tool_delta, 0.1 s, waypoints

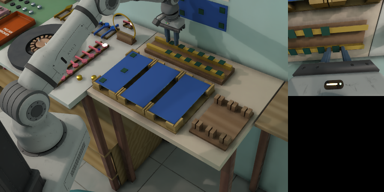R 23 918 1237, 0 100 0, -77 0 63, 34. Base. Camera 962, -8 71 70, 99 11 0

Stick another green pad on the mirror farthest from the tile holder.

R500500500500500501500
